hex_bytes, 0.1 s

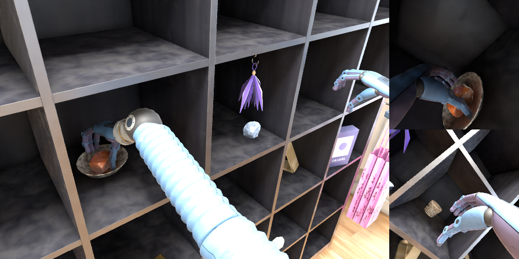R 494 418 893, -34 72 60, -43 -69 58, 69, tips 15 0 143, 23 84 142, 6 84 142, -10 84 138. L -259 521 706, -38 92 12, 71 38 -59, 72, tips 15 4 142, 23 -82 142, 6 -83 142, -11 -79 137. Camera 914, 0 52 85, 100 -1 0

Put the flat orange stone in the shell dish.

8008008008008008006718008008008008008008008008008008008007E4830779800800800550800800800800800800800800800800800800
